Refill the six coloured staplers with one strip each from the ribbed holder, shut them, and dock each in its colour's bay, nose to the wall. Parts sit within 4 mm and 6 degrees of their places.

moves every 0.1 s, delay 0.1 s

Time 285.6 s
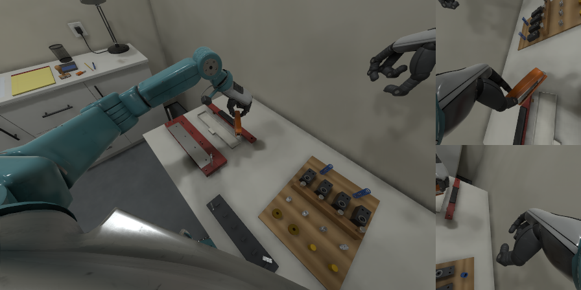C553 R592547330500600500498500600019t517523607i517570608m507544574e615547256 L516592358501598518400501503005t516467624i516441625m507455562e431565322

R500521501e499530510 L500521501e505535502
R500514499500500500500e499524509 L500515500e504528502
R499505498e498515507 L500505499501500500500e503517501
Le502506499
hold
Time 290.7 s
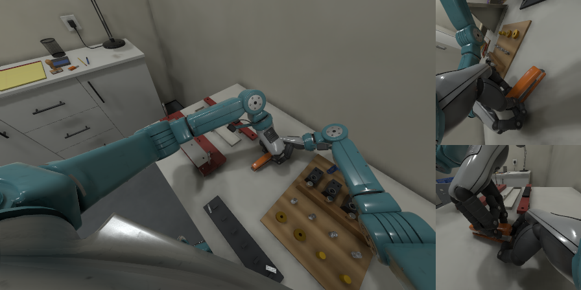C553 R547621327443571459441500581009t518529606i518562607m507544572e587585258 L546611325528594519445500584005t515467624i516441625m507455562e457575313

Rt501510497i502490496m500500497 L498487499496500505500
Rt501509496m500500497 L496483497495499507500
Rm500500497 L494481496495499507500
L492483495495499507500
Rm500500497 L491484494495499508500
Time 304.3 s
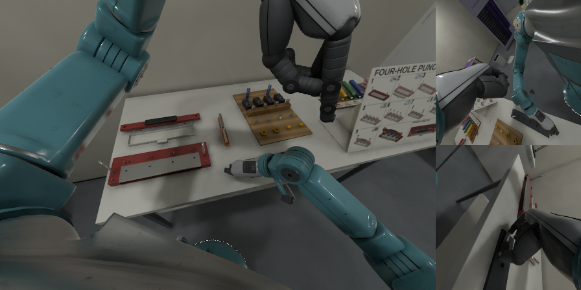C553 R517618312503590544400500506012t517527606i518565607m507543574e589592245 L516527293503600502412501548000t526419590i521391623m506457574e450530326

R500494500t500502500m500500497
R500489500498500500500i500498500m500500497
R501491500492500501500m500500497
R502496501487500501500t500503499i500497499m500500497
R503499501484500501500m500501498
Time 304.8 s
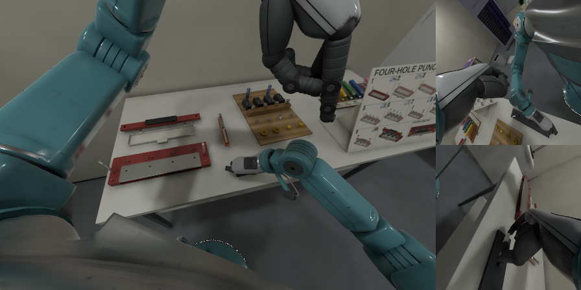C553 R518615312502594534400500506011t517528606i517564608m507543568e589590250 L516527293503600502412501548000t526419590i521391623m506457574e450530326

R503500501483500501500i500496499m500501498
R503500501482500501500
R503499501482500501500i501496499
R504499501482500501500
R503500501482500501500i501495498m500500499
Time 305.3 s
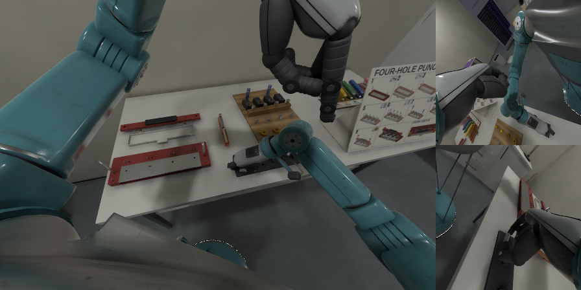C553 R519615311500600501400500506011t517529606i518564608m507544567e585585258 L516527293503600502412501548000t526419590i521391623m506457574e450529326

R503501501483500501500t500503499
R503501501483500501500m500500498
R503501501482500501500
R503501501483500501500m500500498
R503501500484500500500
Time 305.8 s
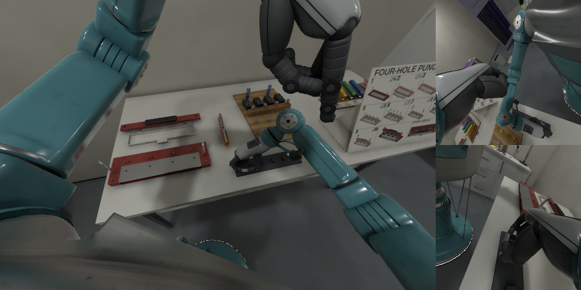C553 R521615310498595469400500506011t517529607i518564608m507544564e579581266 L516527293503600502412501548000t526419590i521391623m506457574e450529326

R502502500487500500500m500501499e493489511
R501507500492500500500
R501511500
R500508500
hold
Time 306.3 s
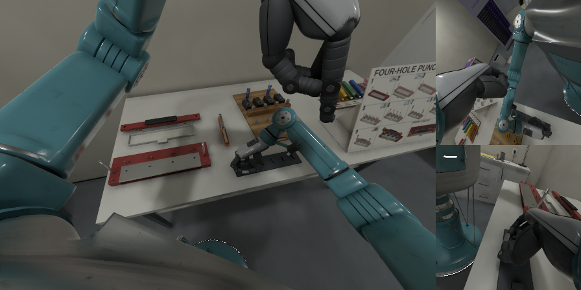C553 R522619310498590457400500506011t517529607i518564608m507545563e576579269 L516527293503600502412501548000t526419590i521391623m506457574e450530326

hold
hold
Rt500502499i500497499
Rt500499500i500499500
Ri500501500
Rt500498500i500502500
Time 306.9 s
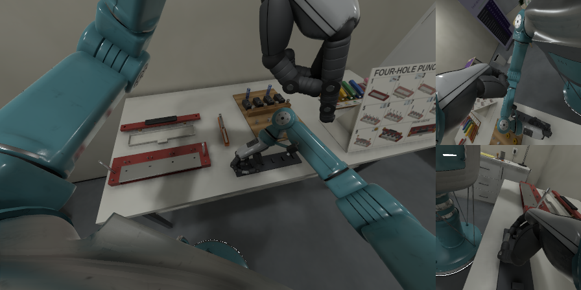C553 R522619310498590457400500506012t517528607i517565609m507545563e576579269 L516527293503600502412501548000t526419590i521391623m506457574e450530326

Rt500498500i500502500
Rt500497500i500503499
Rt499497500i499504499m500500501
Rm500499505
Ri500501500m500500506
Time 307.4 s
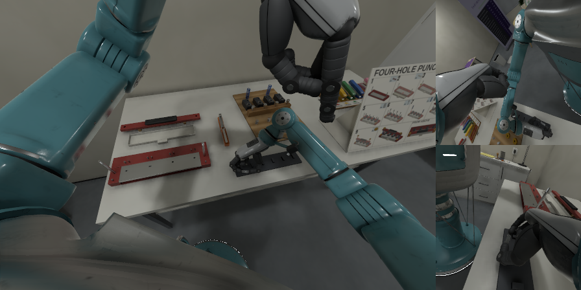C553 R522619310498590457400500506018t517524607i517570608m507545565e576579269 L516527293503600502412501548000t526419590i521391623m506457574e450530326

Rm500500506
R500495500t500501500m499499505
R501485500499501500500m499499504
R501481500500505498500m500499503
R501487500503511495500
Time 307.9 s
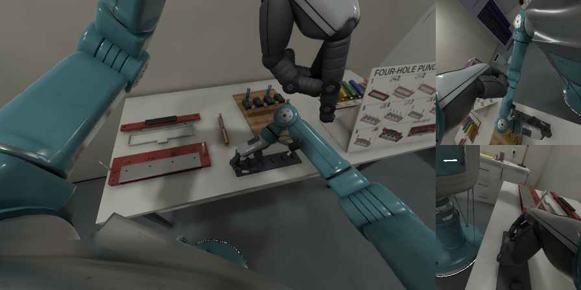C553 R522614310498590457400502509017t517524607i517570608m506544573e578578269 L516527293503600502412501548000t526419590i521391623m506457574e450530326

R501493500505515494500
R501496500505516493500
R501497500504517493500
R501498500504517494500
R501497499505517494500
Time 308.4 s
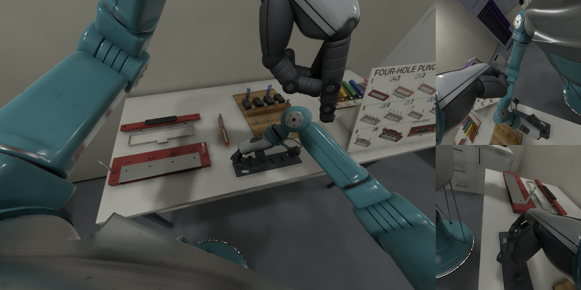C553 R522611310498594465408512538017t517524607i517570608m506543574e585580263 L516527293503600502412501548000t526419590i521391623m506457574e450530326

R500497499505517494500
R500497500505517494500
R501497500505517495500
R501497500505517495500
R501498499505517495500
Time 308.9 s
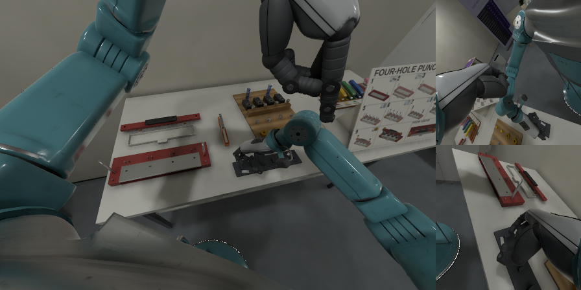C553 R523610311498597475427516567017t517524607i517570608m506543574e589582259 L516527293503600502412501548000t526419590i521391623m506457574e450530326

R501498499505517495500
R501497500505517496500
R501497500505518497500e501502498
R501498500504518497500
R501497500505518497500
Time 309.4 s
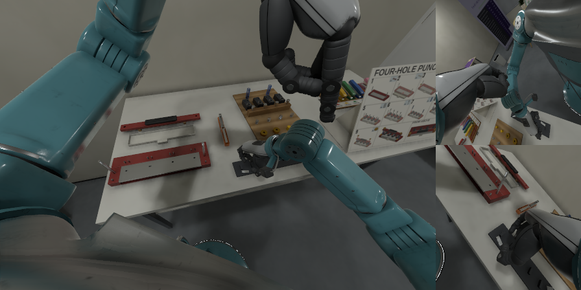C553 R523608311498599484454513588017t517524607i517570608m506543574e590583257 L516527293503600502412501548000t526419590i521391623m506457574e450530326

R500497499505517497500
R500497499505517497500
R501497500505518498500
R501497500505518498500
R500498499505518498500
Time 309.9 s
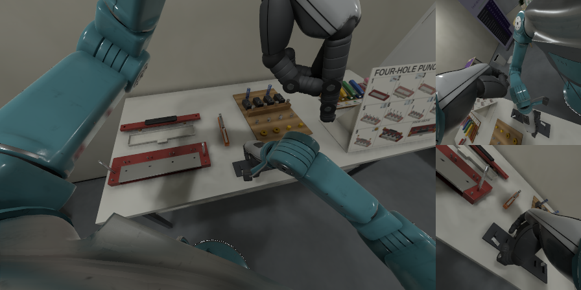C553 R524607311499600494487506599017t517524607i517570608m506543574e586586256 L516527293503600502412501548000t526419590i521391623m506457574e450529326

R500498500504515499500
R501498500503511500500
R501499500502508499500
R500500500501504499500
hold
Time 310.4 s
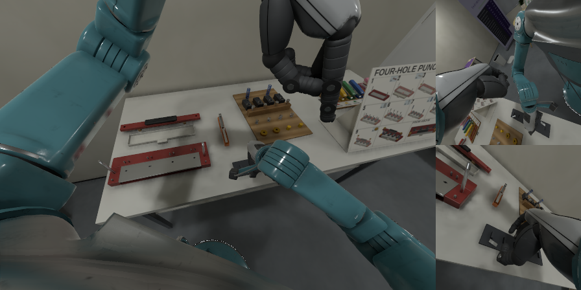C553 R524606311500600500506500600017t517524607i517570608m506543574e582588257 L516527293503600502412501548000t526419590i521391623m506457574e450529326

R500500500500500500500
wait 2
R499509500500499500500t501505500i500495500
R498518500500498500500
R497524499501497500500t500501500i500499500
R497525499501497500500t500501499i500498499m500500499
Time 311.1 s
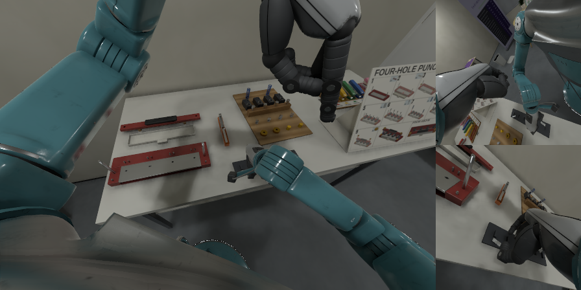C553 R523612311500600500504500600011t517528607i517566608m506543574e583590254 L516527293503600502412501548000t526419590i521391623m506457574e450529326

R499521500500498500500t500499500i500499500m500500501
R500514500t500499500i500498500m500500501
R500507500t500502499i500496499m500500499e503499499
Rt500501500i500499500m499500500
Rt500501500i500501500
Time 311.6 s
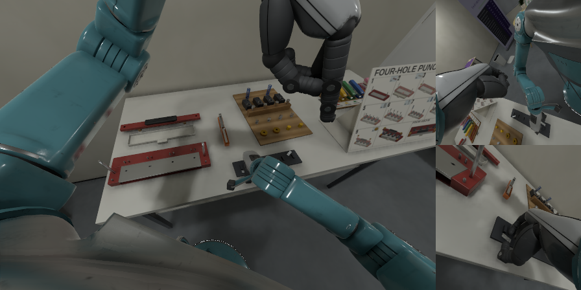C553 R523619311500600500502500600009t517529606i518563607m506543573e584591252 L516527293503600502412501548000t526419590i521391623m506457574e450529326

Rm500500501
Rt500502500i500497500 Lt499499498
Rt500505500i500495500
hold
Ri501495500 Lt499499498
Ri501495500
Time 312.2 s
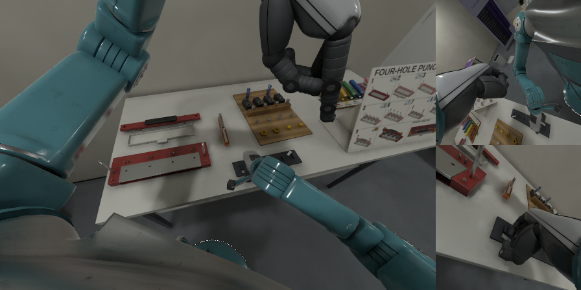C553 R523619311500600500502500600003t517533606i518560608m506543574e584591252 L516527293503600502412501548000t525419590i521391623m506457574e450529326

Rt501502500i501495500
Rt500502500i500495500
Rt500503500i500495500
Rt500500499i500498499
Rt501502498i501497497m500500497
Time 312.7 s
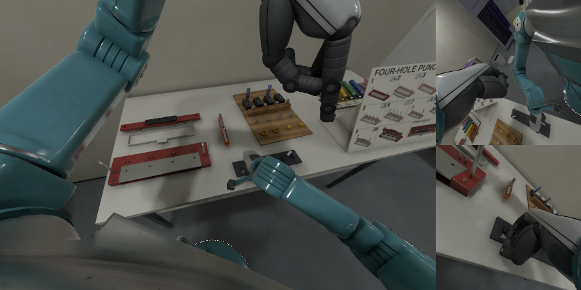C553 R523619311500600500502500600000t517535607i519555609m506543574e584591252 L516527293503600502412501548000t524419590i521391623m506457574e450529326

R500500500t501503497 L500502500500499500500
R500493500t501505498i501495498m500500497 L501509503500496500500
R501484500t500505498m500500497 L503518506500493499500
R508474497m500500497 L506529509500489499500
R518468494500499500500m500500497 L507537511500485499500
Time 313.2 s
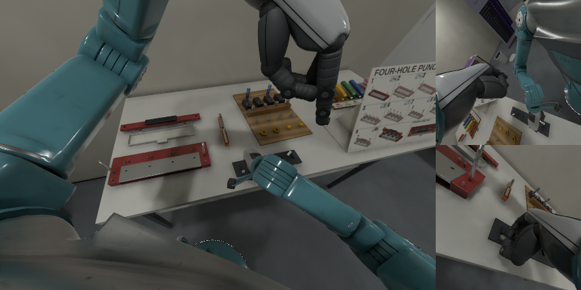C553 R523614311500600500502500600000t518534606i519554609m506543570e585590253 L517532295503600502409502541000t524419590i521391623m506457574e447535326

R532471490500498500500 L508541513500483499500
R542477486i501495497m500500497 L508542513500483498500
R547480484500498500500e540484477 L509542513500484498500
R546478484499497499500m500500497e540480475 L508542513500484499500
R542472486499497499500e535476479 L508542513500483499500
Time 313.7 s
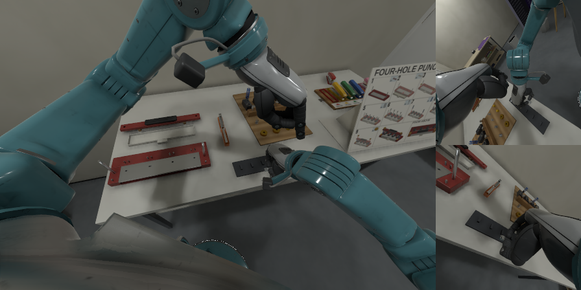C553 R543600304500600501498499600000t517535606i519554609m506543566e603582244 L522554302505600503401504511000t524419590i521391623m506457574e439548325

R537465488500496500500 L508542513500483498500
R528458491500494500500m500501499 L508542513500483498500
R520452494499492500500 L508542513500484498500
R510449497499491500500e513465514 L508542513500484498500
R502448501499491500500e510459520 L507540512500484498500
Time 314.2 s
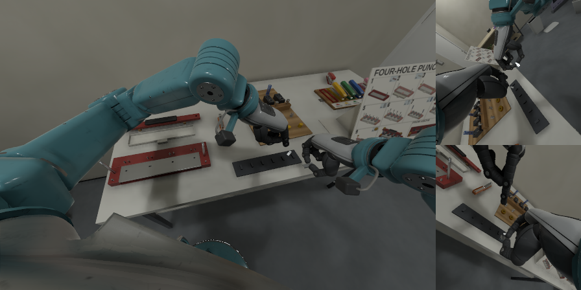C553 R559578299500600501487499599000t517535606i519554609m506544563e615566242 L526578309507600504402507480000t524419590i521391623m506457574e436563321

R494449508499492500500e504455526 L506533510500487499500
R487451515500492500500e498454529 L505523507500491499500
R481458524500493500500e490460533 L502512504500495499500
R476465530500494500500e480470537 L500504502
R471474535500496500500
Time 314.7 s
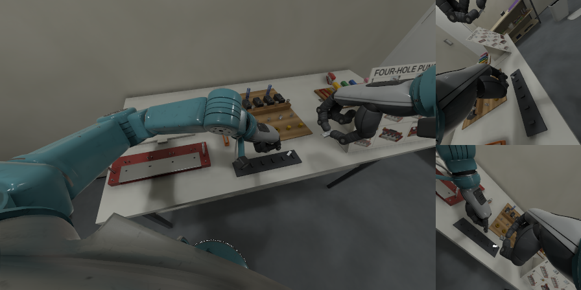C553 R553553307500600500473500596000t517535606i519554609m506544563e611544259 L529590313508600504408509463000t524419590i521391623m506457574e435569318

R469481537500497500500 L500500500
R474486532
R481491523501499501500
R490496512
R497499504
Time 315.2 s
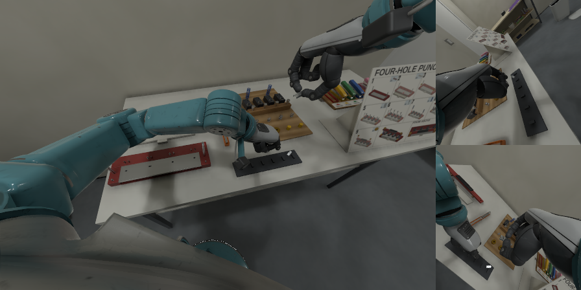C553 R540544322500600499468501595000t517534606i519554609m506544563e599538271 L529590313508600505408509463000t524419590i521391623m506457574e436569318

R500500501501500500500
hold
hold
B501497504
B504492512
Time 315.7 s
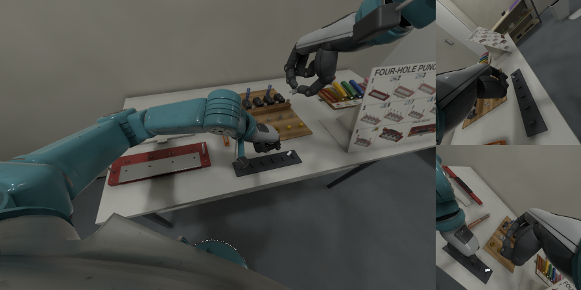C553 R540544323500600500468500595000t517534606i519554609m506544563e599538271 L529590313508600505408509463000t524419590i521391623m506457574e436569318

B507486521
B510480530
B512474538
B515469545
B518465551
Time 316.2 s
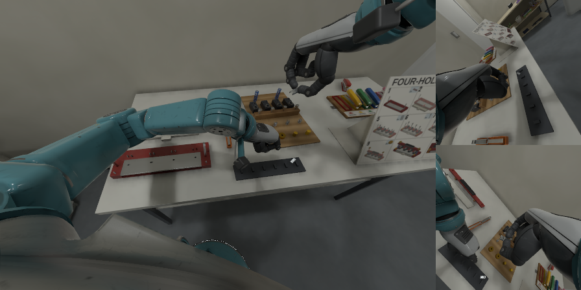C553 R540544323500600500468500595000t517534606i519554609m506544563e599538271 L529590313508600505408509463000t524419590i521391623m506457574e436569319

B520461558
B522458564
B524455569
B526452572
B527450575
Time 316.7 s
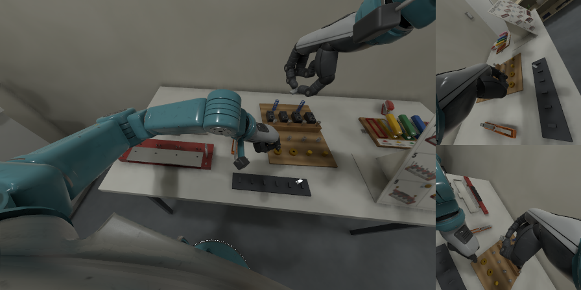C553 R540544323500600500468500595000t517535606i519554609m506544563e599538271 L529590313508600505408509463000t524419590i521391623m506457574e436569318

B527448578
R500500500 L500500500 B528448579
B528448579
B528448578
B527449576
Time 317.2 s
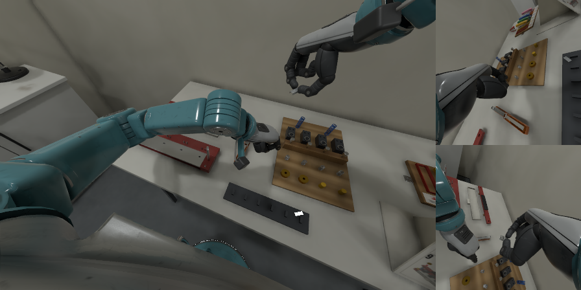C553 R540544323500600500468500595000t517535606i519554609m506544563e599538271 L529590313508600505408509463000t524419590i521391623m506457574e435569318

B526451574
B525454570
B523457566
B521460561
B518464555
